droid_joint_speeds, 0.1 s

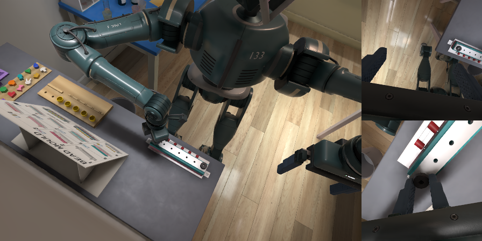R joints 93 45 -105 128 -97 79 -50, 339 -150 73, 1 -1 -100, 73 68 0, 24. L joints 128 49 -98 98 118 -107 51, 416 241 359, 0 1 -100, 0 -100 -1, 110. Torso joints 363. Base. Camera 635 -37 773, -50 -6 -86, -34 93 13

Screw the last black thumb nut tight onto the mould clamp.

[-0.12, 0.02, 0.13, 0.00, -0.02, 0.10, 2.00, 0.83, 0.00, 0.00, 0.00, 0.00, 0.00, 0.00, -0.01, 0.00, 0.000, 0.000, 0.000, 0.00]
